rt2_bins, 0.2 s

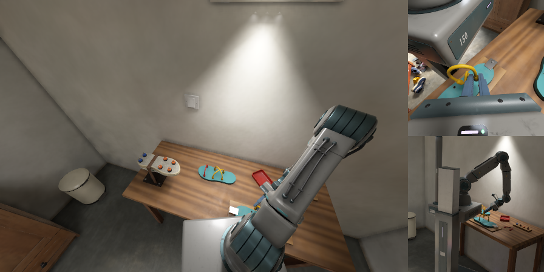R 226 -135 109, -34 70 -63, 90 43 0, 11. Base. Camera 6 144 825, 72 -5 -70, -7 -100 0

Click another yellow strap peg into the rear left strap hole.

0 130 130 121 128 128 128 254 128 128 128
